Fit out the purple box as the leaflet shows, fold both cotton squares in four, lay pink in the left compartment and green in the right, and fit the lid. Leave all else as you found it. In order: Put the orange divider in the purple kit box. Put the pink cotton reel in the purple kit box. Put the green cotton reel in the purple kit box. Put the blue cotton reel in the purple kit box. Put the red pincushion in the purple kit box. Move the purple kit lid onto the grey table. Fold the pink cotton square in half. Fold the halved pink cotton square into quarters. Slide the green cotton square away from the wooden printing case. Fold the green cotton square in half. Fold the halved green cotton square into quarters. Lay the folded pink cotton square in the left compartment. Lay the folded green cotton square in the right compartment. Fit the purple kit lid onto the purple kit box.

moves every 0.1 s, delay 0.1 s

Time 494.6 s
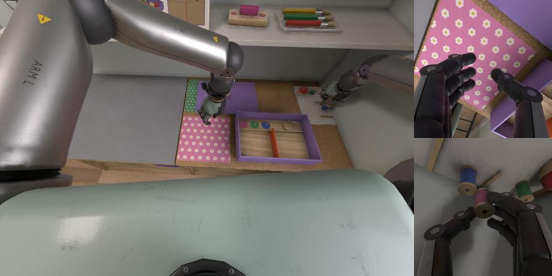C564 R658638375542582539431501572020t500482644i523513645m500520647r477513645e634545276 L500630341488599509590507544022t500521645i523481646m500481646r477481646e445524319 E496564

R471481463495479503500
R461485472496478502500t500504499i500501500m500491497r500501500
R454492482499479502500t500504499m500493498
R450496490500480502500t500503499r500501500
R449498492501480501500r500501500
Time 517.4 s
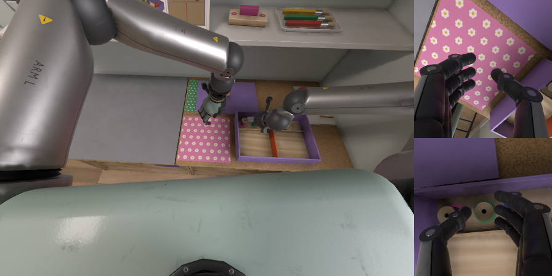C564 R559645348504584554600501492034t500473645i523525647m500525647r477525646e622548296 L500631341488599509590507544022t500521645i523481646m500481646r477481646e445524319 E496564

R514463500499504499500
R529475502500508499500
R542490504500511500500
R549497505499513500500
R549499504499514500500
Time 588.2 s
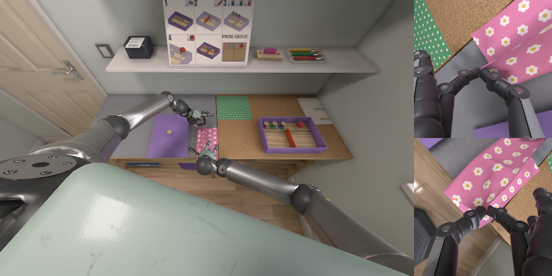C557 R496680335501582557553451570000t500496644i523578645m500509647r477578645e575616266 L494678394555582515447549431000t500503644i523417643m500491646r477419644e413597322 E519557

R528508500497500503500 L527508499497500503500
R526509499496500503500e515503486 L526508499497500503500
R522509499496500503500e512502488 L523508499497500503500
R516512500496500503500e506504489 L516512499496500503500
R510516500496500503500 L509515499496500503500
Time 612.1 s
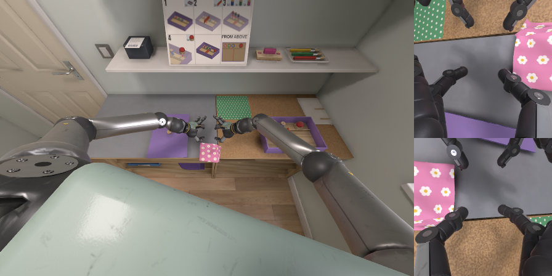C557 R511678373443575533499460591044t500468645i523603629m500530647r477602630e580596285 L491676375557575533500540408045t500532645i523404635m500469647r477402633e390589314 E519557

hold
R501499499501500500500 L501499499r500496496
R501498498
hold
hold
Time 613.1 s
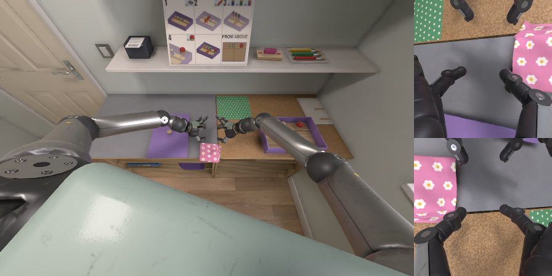C557 R519677370449580531502465594055t500463645i523603629m500536647r477602629e586594283 L495675374555579529496537407055t500537645i523404635m500464647r477402634e394589316 E519557

R545495482489508491500t500488500m500512500e519486499 L525495493491504509500t500512500m500488500
R545495482488508491500t500487500m500512500 L527494493491504510500t500512500m500488500
R545495481488508490500t500487500m500512500 L529494491490505512500t500512500m500488500
R544494482488508490500t500487500m500512500 L531494491489506512500t500513500m500488500r500496497
R545495481488508490500t500487500m500511500 L532494491489506512500t500514500m500488500
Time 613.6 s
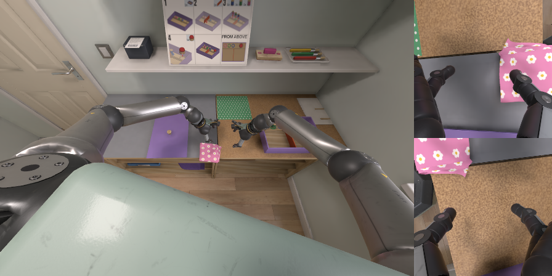C557 R541675361466592520511483598087t500447645i523603629m500552647r477602629e594589282 L507674370542590512484520403087t500552645i523404635m500448647r477403634e410589326 E519557

R545494482488508490500t500488500m500511500 L530494491490505512500t500511499m500489499
R545495481488508490500t500487500m500511500 L527494491491505511500t500513499m500489499r500496496
R545495481488508490500t500488500m500511500e500484509 L524495492491505509500t500512499m500489499
R540496483489507490500t500492500m500508500e498480511 L519495493493504508500t500509500m500491500r500496497
R532495487491505492500t500495500e496481512 L515496495495503507500t500504501r500497498
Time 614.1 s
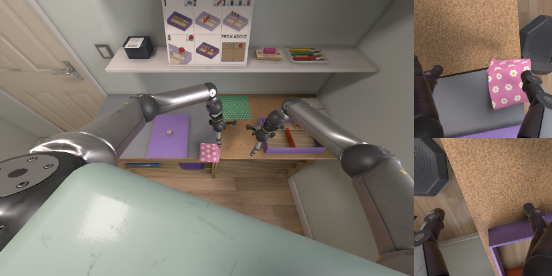C557 R567673350487599501526503597126t500428645i523603629m500571647r477602629e598580284 L522672365522597491472497404125t500571645i523404635m500429646r477400632e444583335 E519557

R521496491494504495500e496487509 L510497496497502504500t500503500r500497497
R508498495497502497500
Lr500498498
R498499499 L498499499500500500500
hold
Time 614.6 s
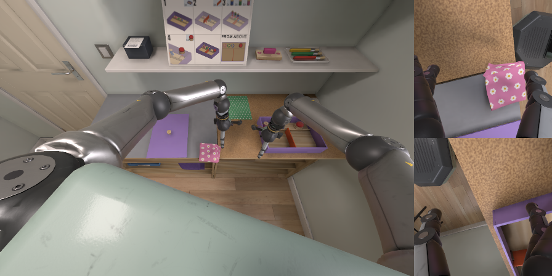C557 R573673348492600495530507595126t500426645i523603629m500573647r477602629e598576285 L525671364518598487470493405126t500574645i523404635m500427647r477399631e451582335 E519557

hold
B502498502
B509493509
B518485518
B528478527
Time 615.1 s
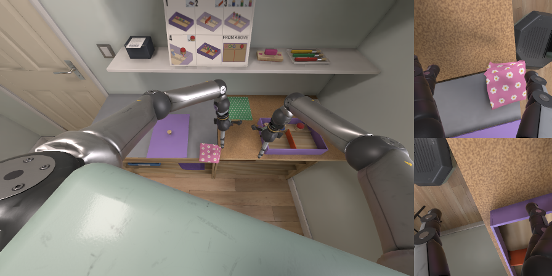C557 R574672349492600496529507595126t500426645i523603629m500573647r477602629e599576287 L525670365518598488470494405126t500575645i523404635m500427647r477399631e453582337 E519557

B536472534
B542468539
B545465543
B545466544
B544467543
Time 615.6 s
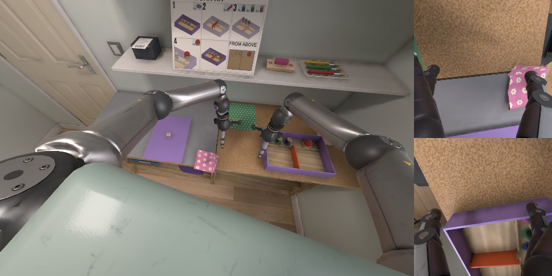C557 R572673348491600495529507595126t500426645i523603629m500573647r477602629e597576286 L524671364518598487470493405126t500575645i523404635m500427647r477399631e451582335 E519557

B541469539
B535473534
L498499498 B528478527
B519485518
B509492509
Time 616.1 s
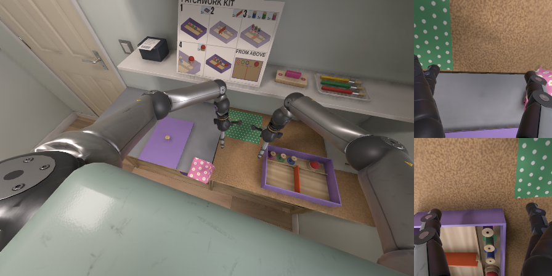C558 R572673347491600495529507595126t500426645i523603629m500573647r477602629e597576284 L524671363518598487470493405126t500575645i523404635m500427647r477399631e450582334 E519557

hold
hold
hold
hold
hold
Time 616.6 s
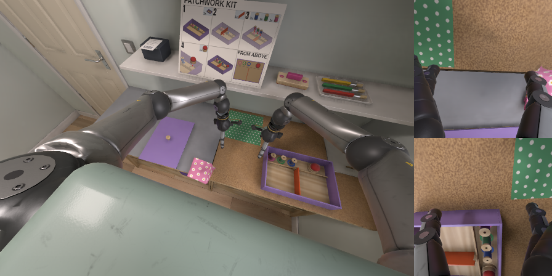C557 R573672348492600495530507595126t500426645i523603629m500573647r477602629e598576286 L525671364518598487470493405126t500575645i523404635m500427647r477399631e452582336 E519557

hold
hold
hold
hold
R498509500 L501510499
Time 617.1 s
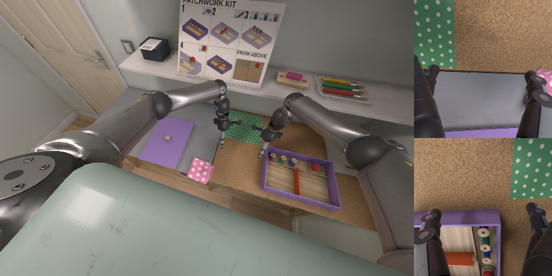C557 R573673348492600495530507595126t500426645i523603629m500573647r477602629e598576285 L524671364518598487470493405126t500575645i523404635m500427647r477399631e451582335 E519557

R496521502 L504521500
R495527503 L506527499
R495527504 L506527500500499500500
R495527502 L505527499
R495524502501499500500 L505525499
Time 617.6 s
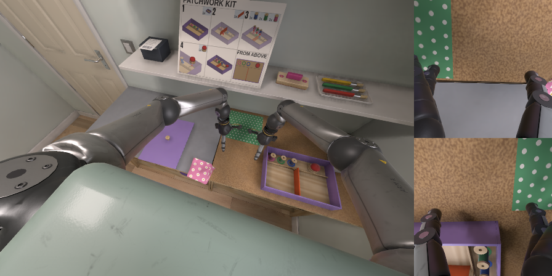C557 R571685350492600495529507595126t500426645i523603629m500573647r477602629e590581288 L527683365518597487471493405126t500575645i523404635m500427647r477399631e459585332 E519557

R496519501 L503520498
R498514500 L501514499
R499510499 L500509498
R499507498 L500507498
R500503498
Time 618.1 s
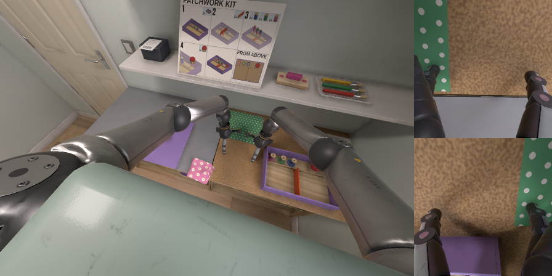C557 R570694352492600496529506596126t500426645i523603629m500573647r477602629e581586291 L530692366519598489471494404126t500575645i523404635m500428647r477399631e469588328 E519557

R500503498
hold
L497504496
hold
L497504495m500497499
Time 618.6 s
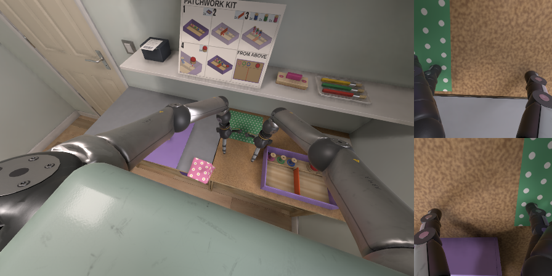C557 R570695353492600497529505596126t500426645i523603629m500572647r477602629e581586291 L530692367519598490471496404126t500575645i523404635m500429647r477399631e469589329 E519557

Rm500501499 Lm500496499
R500502497 L497504494
R499502494 L496503491m500495498
R498502489 L495502487m500494498
R497502481 L494502480
R496501474m500497502 L494501473
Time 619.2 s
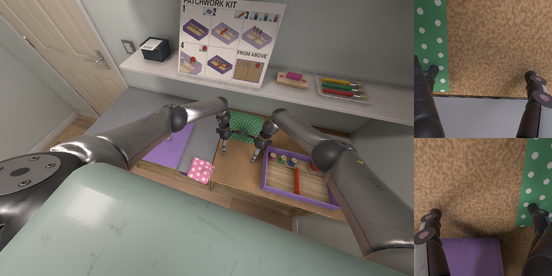C557 R569695350492600497529505596126t500426645i523603629m500578644r477602629e587587287 L529693364519598490471496404126t500575645i523404635m500421644r477399630e462591329 E519557

R496500470m500493504 L494499470m500506503
R496499471m500490505 L494499472m500511505
R497500481m500489505 L496499482m500511505
Rm500489505 Lm500512505
Rm500488505 Lm500512505
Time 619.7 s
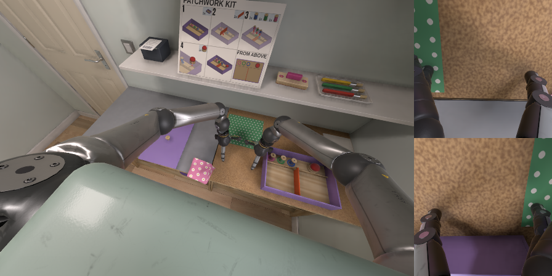C557 R568695339492600497529505596126t500426645i523603629m500579645r477602629e596589281 L527692353519598489471494404126t500575645i523404635m500421644r477399630e453594329 E519557

Rm500487505 L498501498m500512504
Rm500487504 Lm500512504
R499501494m500487504 L498501495m500513504
R497502485m500486504 L497502487
R496502476e509501493 L495502478m500512504
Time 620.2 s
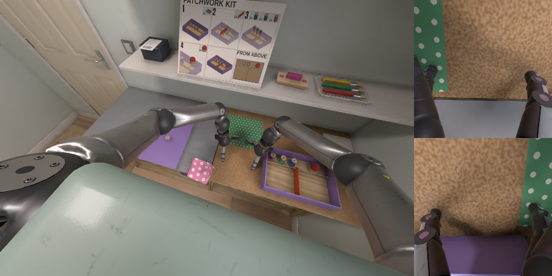C557 R568695339492600498529505596126t500426645i523603629m500575646r477602629e598589279 L527692353519598489471495404126t500575645i523404635m500425646r477399630e452595328 E519557

R495502471m500486504 L493502472m500513505e488505498
R495502470 L493502471
R495502470 L494502471m500513505
R496502470m500487505 L494502472m500513505
R496502470 L494502472m500514505
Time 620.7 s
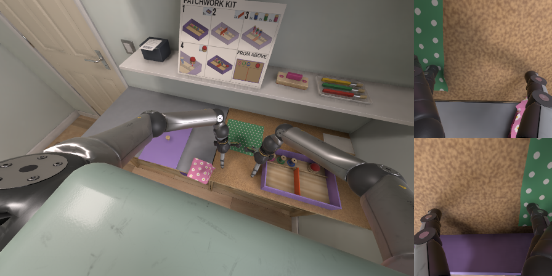C557 R565695326492600498529504596126t500425645i523603629m500573646r477602629e606591271 L525692340519598489471495404126t500575645i523404635m500425646r477399630e443598327 E519557

R495503470 L493503472m500514504
R495503470 L493503471m500515505
R495503469 L493503470
R494503469m500485505 L492502471m500515505
R493503469m500484505 L491502471m500516505
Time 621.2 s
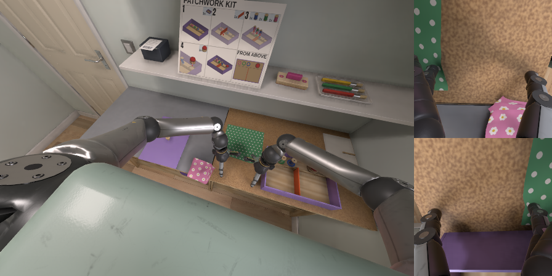C557 R563694314492600498529504596126t500426645i523603629m500575646r477602629e611592264 L522692328519598489471495404126t500575645i523404635m500425646r477399630e438601325 E519557

R493503469 L491503471e494504497
R492503468m500483505 L490503470m500516504
R491503468m500483505e504502491 L490503469
R492503467m500482505e504501491 L489503469
R492503468 L489503470
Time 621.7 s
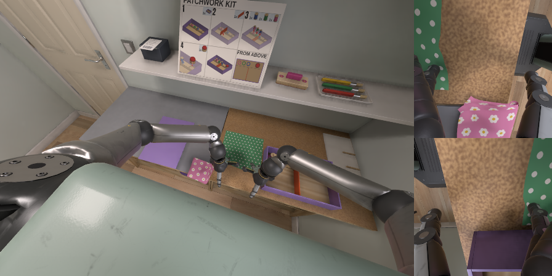C557 R558694298492600498529504596126t500426645i523603629m500575646r477602629e616594255 L518692313519598489471495404126t500575645i523404635m500428647r477398630e431605322 E519557

R491503468 L490503470
R491503468m500483505 L490502470
R492503468 L490502470
R492504468 L490503471
R491504468 L490503471
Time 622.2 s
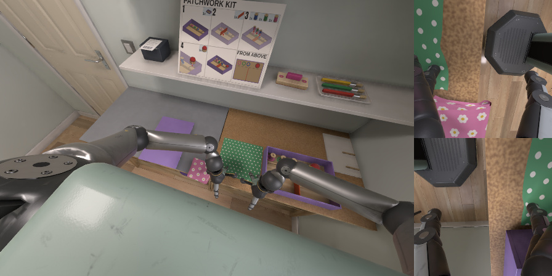C557 R554694284492600498529504596126t500426645i523603629m500574646r477602629e618596248 L514693299519598489471495404126t500575645i523404635m500428647r477398630e427608318 E519557

R492503468m500482505 L490502471
R493503471 L491502474m500514505
R495503481m500481505 L494502483
L496502492498500501500
hold
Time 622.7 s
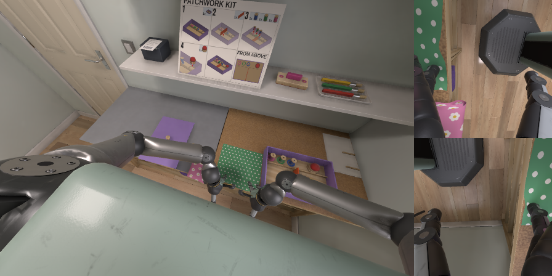C557 R551694274492600498529504596126t500426645i523603629m500574646r477602629e619597244 L511693289519598489472495404126t500575645i523404635m500427647r477398630e425610315 E519557

Rm500481506
R499501495m500489504 L497501497t500498500i500493494m500507502r500499499
R499491494t500504499m500496501e502495506 L497490497t500494500m500501500e504495507
R500479495t500508499m500499500e504490508 L498478497t500491500m500499500
R500472499t500510500e505488508 L500471500t500490500
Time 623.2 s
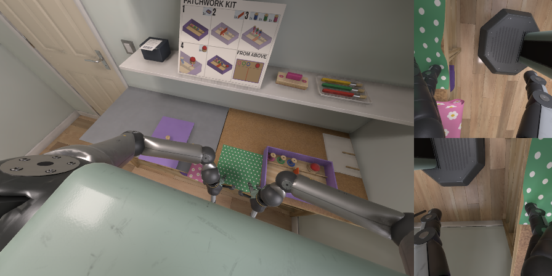C557 R551691272492600497529505596122t500428645i523603629m500568648r477602629e620595245 L510689288519598488471494404123t500571645i523400632m500430648r477399631e426608317 E519557

R500474500t500510500m500504499 L500474500t500490500e508488513
R499484499t500509500 L499484500t500492500e507490511
R499494500t500507500 L499494499t500494500e504495505
R499499499t500506499 Lt500495500e502498501
Lt500496500
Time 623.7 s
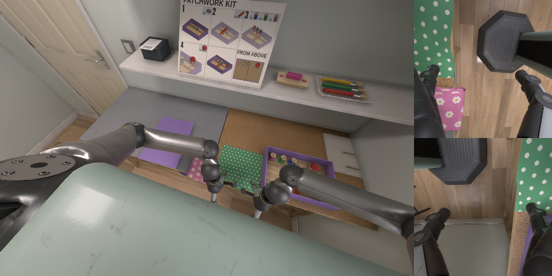C557 R551683272492600496529507596114t500441645i523603629m500573647r477602629e621592247 L510681288518598487471493404114t500558645i523399631m500426647r477399631e428605321 E519557

Rt500504500 Lt500496500
Rt500503500
Rt500503500 Lt500497500
R498500500t500503500
Rt500503500 Lt500498500
Lt500498500
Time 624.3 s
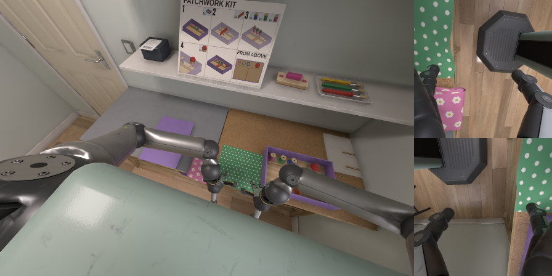C557 R551683272491600495529507596108t500447645i523603629m500573647r477602629e621592248 L510681288518598487471493404109t500553645i523399631m500426647r477399631e428605321 E519557

Rt500502500 Lt500498500
Rt500502500 Lt500498500
Rt500502500 Lt500498500
Rt500502500 B495500494
B485500480
L499499498t500499500 B472501463
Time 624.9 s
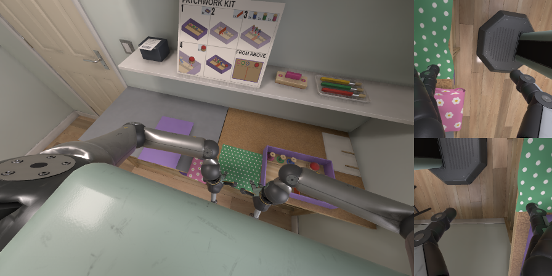C557 R550683272491600495529507595105t500450645i523603629m500573647r477602629e621592248 L510681287518597487471492404107t500551645i523399631m500426647r477399631e427605320 E519557

Rt500501500 Lt500508500m500502501 B461502448
Rt500499500 Lt500505501i500500499m500508503r500500499 B453502439
Rt500493501i500499501m500494502r500499501 L499499497501500500500t500507500i500498498m500502500r500498498 B450502436
Rt500490500i500500501m500499500r500501500 Lt500501500m500503499 B452503437
Rt500495500m500497500 Lt500496499m500504498 B458503444
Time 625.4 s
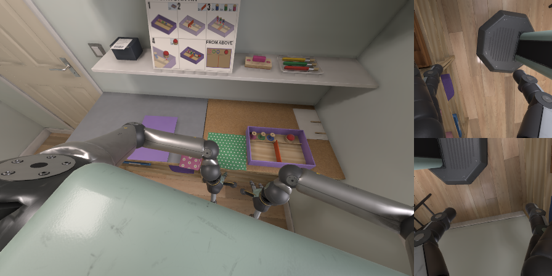C557 R550683272491600496529507596106t500447645i523603629m500571647r477602629e621592254 L510681288518598488471493404108t500557646i523401632m500431648r477401632e425605323 E519557

Rt500502499m500496499 Lt500494499m500508498 B468502457
Rt500507499m500492499 Lm500510499 B481501474
Rm500490500 Lt500496500m500510500
Rt500504500m500490500r500501499 Lm500510500
Rm500489500 Lt500497500m500511500
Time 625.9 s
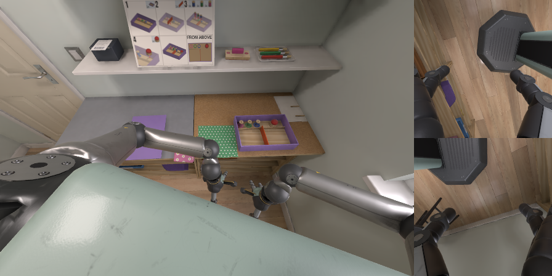C557 R551683273492600496529507596092t500449645i523601631m500559647r477602630e621592248 L510681289518598488471493404088t500551645i523400631m500445647r477400631e428605322 E519557

Rt500503501m500489500 Lt500496500m500511500
Rt500504500m500489500 Lt500494500m500511500
Rt500505500m500489500 Lt500494500m500510500
Rt500506500m500489500 L499499498t500493500m500505500
Rt500506500m500495500 Lt500502500m500501500
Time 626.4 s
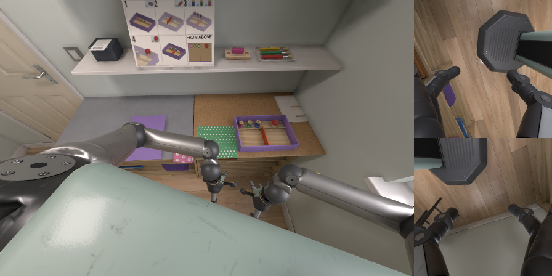C557 R551683272492600496529507596071t500454645i523601631m500543647r477601631e621592248 L510681288518598488471493404067t500544645i523400631m500460647r477400631e428605322 E519557

Rt500507500m500495500 Lt500499500i500499499m500508499r500499499
Rt500499500i500501499m500494499r500501499 Lt500499500i500498498m500502500r500498498
Rt500505500i500498501m500485498r500498502 Lt500496500
Rt500501500i500502498m500499500r500502498 Lt500496500i500497497r500497497
R498499505503498500500t500503500i500504496m500504501 L496499503503499499500t500498500m500505500
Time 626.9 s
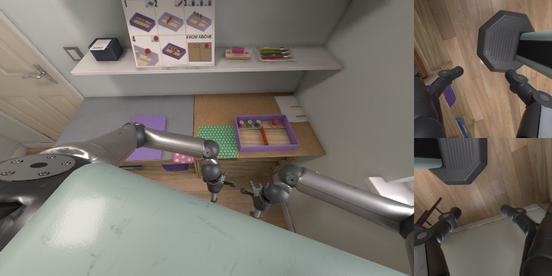C557 R551683272492600495529507596056t500458645i523598633m500532646r477600632e621592247 L510681288518598488471493404063t500543645i523401632m500462646r477401632e428605321 E519557

R497499515507495500500i500504496m500507501 L491500511507498498500t500500499m500499500
R496500526513491501500i500504496 L486500519512497497500t500498500i500496496r500496496
R494500535517488502500r500503497 L483500524516495495500m500498500
R493500541520487502500i500504496 L480500528518494494500m500499500
R493499544521486502500 L479501530519494494500t500499500
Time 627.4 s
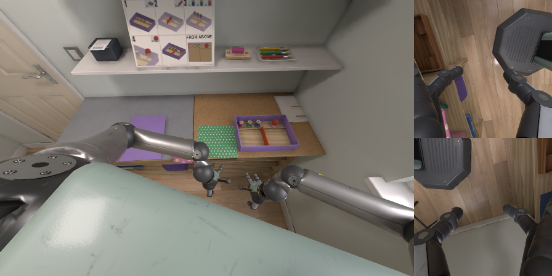C557 R548683288488598518512483598060t500460645i523598633m500538647r477601631e622592244 L503681299525596512479517404060t500540645i523401632m500462646r477401632e414603318 E519557

R495499538519488502500e506497488 L481501527517495495500e457490486
R497499530515491502500 L485500520514496496500e466489489
R497499524513492501500i500504496 L489499517512497497500
R497500522512493501500 L490499516511497497500
R498500522511493501500 L490500516510497496500
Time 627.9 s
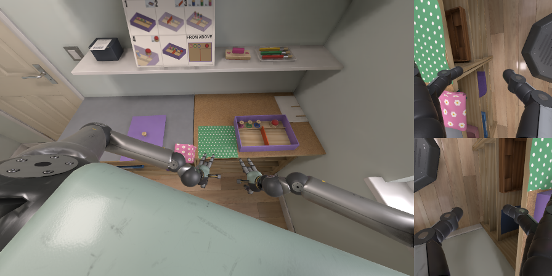C557 R546683304482590539496460591060t500460645i523598633m500538647r477601631e624592241 L497681311529589535487540409060t500540645i523401632m500462646r477401632e401598315 E519557

R498500522511493502500i500507494 L490500516510497496500
R497500522511493502500 L489500517511497497500
R497500522512493501500i500504496 L489500518511497497500e520497513
R496500527514491501500i500501499 L488502520512496496500e518508504
R495500534517489502500 L485505524514495495500e513519493
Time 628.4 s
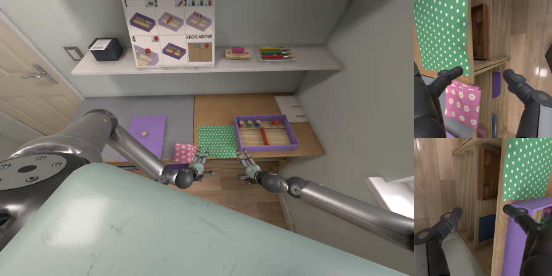C557 R545684317474580554486442580060t500460645i523602630m500538647r477601631e623593239 L490682321531579553495557418060t500540645i523401632m500462646r477401632e405591323 E519557

R495506537516489502500i500503497 L486510525514496496500e503523485
R496516532512492501500i500503497 L489517523511497497500e495522480
R497523524507495501500 L493521518507498498500e492518480
R498525516 L496522513e492514483
R499519509501500500500 L499516507e495508490
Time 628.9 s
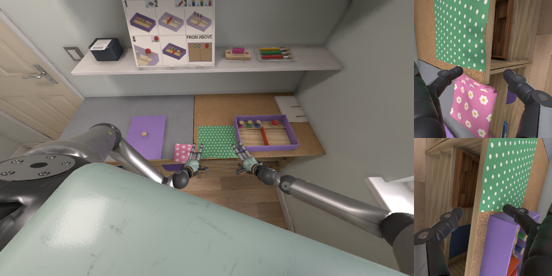C557 R543693335463567565476426563060t500460645i523601631m500538647r477601631e616601246 L485691334532566568502571429060t500540645i523401632m500462646r477401632e405602314 E519557

R500508502 L500507502e498503496
R501501500
hold
hold
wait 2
R500499499
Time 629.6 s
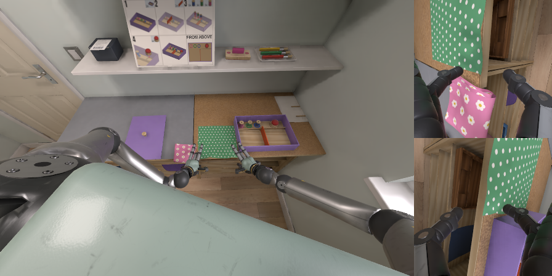C557 R543695336463567565476426563060t500460645i523601631m500538647r477601631e614602246 L485693335532566568503571429060t500540645i523401632m500462646r477401632e404602313 E519557

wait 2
R494507505 L502508505
R488515511 L504516510
R488516510 L504517509
R493513506 L502513505
R497510502 L501510501
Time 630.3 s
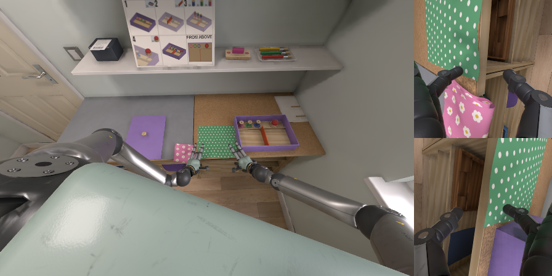C557 R539701340463567565476426563060t500460645i523601631m500538647r477601631e608606250 L487699338532566568503571430060t500540645i523401632m500462646r477401632e407605312 E519557

R499508500 L500508499
R500505498
L500502500
Rm500496500 Lm500504500
Lm500505501
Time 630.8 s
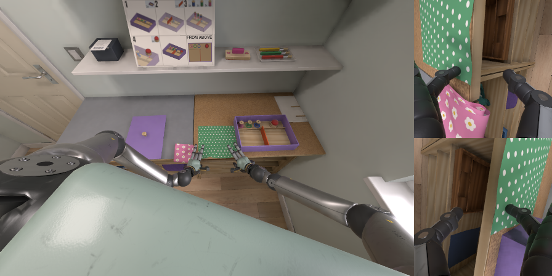C557 R539703341463566565476425562064t500460645i523601631m500541646r477601631e607608251 L487702339532566568503571430063t500540645i523401632m500459646r477401632e407606313 E519557

Rm500495500 L500501499m500506501
R500501496m500494501 L500501496
R500501492 L500501493m500507501e503501501
R500501489m500493500 L501501490m500508500e504501501
R500501487m500492500 L501500488m500511500
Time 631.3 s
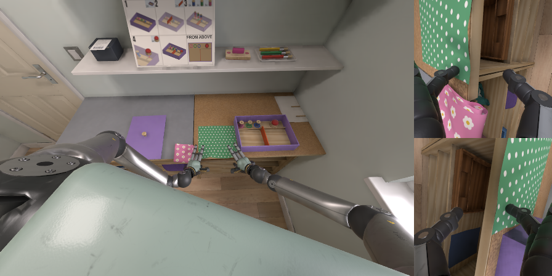C557 R539703339463566565477425562064t500460645i523601631m500542647r477601631e607608250 L487702337532566568503571430066t500540645i523401632m500456647r477401632e408606312 E519557

R501500486m500491499e504498497 L501500486m500512499
R501501486m500490499e504498497 L500501487m500513499e498506493
R501501489m500490499 L500502489m500514499e496507491
R501501490m500490499 L499501490m500515498e496505492
R501496493m500489499 L499495494m500516498
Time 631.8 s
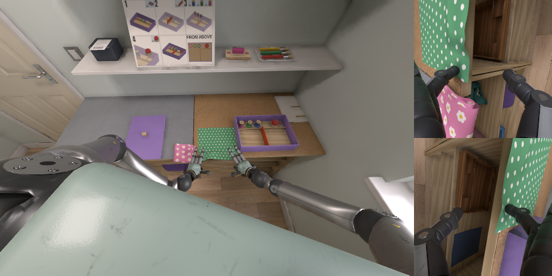C557 R539703334463566565477425562062t500460645i523601631m500540647r477601631e610607247 L487702332532566568503571430065t500540645i523401632m500457647r477401632e408609309 E519557

R501490498 L500489500m500517498
R501488510m500493499 L500489511
R502490519m500503500 L499492521m500499500
R503494521m500507501 L498495524m500492501
R502494520 L498496523m500490501
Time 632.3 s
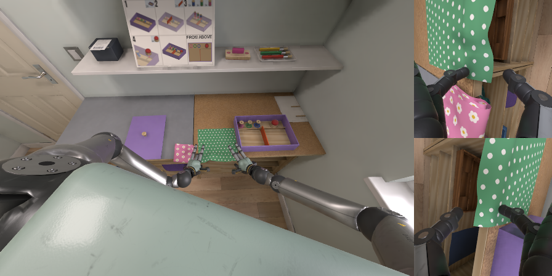C557 R540699340463567565476426563056t500460645i523601631m500534646r477601631e610605250 L487698340532566568503571430053t500540645i523401632m500469646r477401632e404605311 E519557

R501496511 L499497512
R501498503m500502500
hold
hold
hold
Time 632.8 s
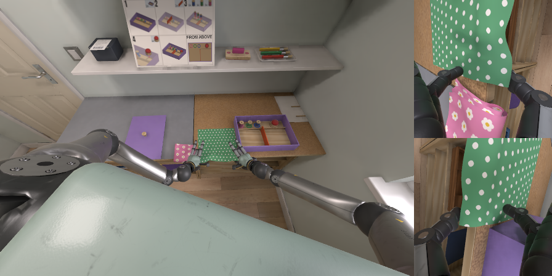C557 R540698343463567565476426563060t500460645i523601631m500538647r477601631e609605251 L487697343532566568503571429060t500540645i523401632m500462646r477401632e403603312 E519557

R500499498t500503500i500502498m500497500r500502498 L500499498t500497500i500497497m500503500r500497497
R501499496t500505500m500495500 L500499496t500495500m500505500
R501499495t500505500m500495500 L500499495t500495500e503500502
R501498495t500505500m500495500 L501498495t500495500m500505500
R501498495t500505500m500495500 L501498496t500495500m500505500r500496496
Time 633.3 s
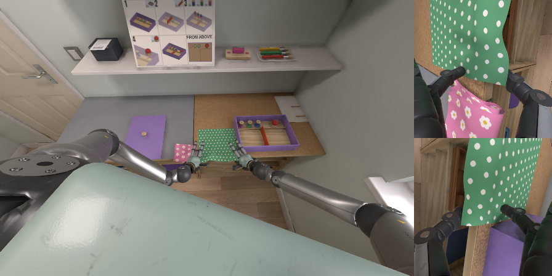C557 R541698341463567565476426563051t500465645i523600631m500533647r477600632e610604250 L487697341532566568503571429051t500535645i523402633m500467646r477402633e404603312 E519557

R501499496t500505500m500495500 L500499495t500495500m500505500
R501499496t500506500m500494500 L499498495t500495500m500505500
R501499495t500506500m500494500 L500498495t500495500m500505500
R501499495t500506500m500494500 L500499495t500495500m500505500
R501499496t500506500m500494500e502498501 L500499495t500494500m500505500
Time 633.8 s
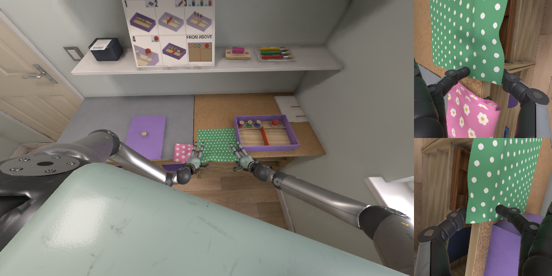C557 R541697339463567565476426563035t500472645i523600631m500525647r477600632e611604249 L487696339532566568503571429037t500529645i523402633m500474646r477402633e404604312 E519557

R501499496t500506500m500494500e502497501 L500499495t500494500m500505500
R501499496t500506500m500494500 L500499496t500494500m500505500
R501499496t500506500m500494500 L500499495t500494500m500505500
R501499496t500506500m500494500 L500499495t500494500m500505500
R501499496t500506500m500494500 L500499495t500495500m500505500
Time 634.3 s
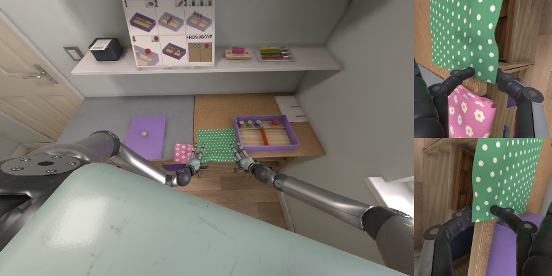C557 R542697338463567565476426563018t500480645i523600631m500516647r477600632e612603248 L487696337532566568503571429021t500521645i523402633m500482646r477402633e404605311 E519557

R501499495t500506500m500494500 L500499495t500495500m500505500
R501499495t500506500m500494500 L500499495t500495500m500505500
R501499496t500506500m500494500 L501499496t500495500m500505500
R501500497t500506500m500494500 L501499496t500495500m500505500
R500500497t500506500m500494500 L500499497t500495500m500505500
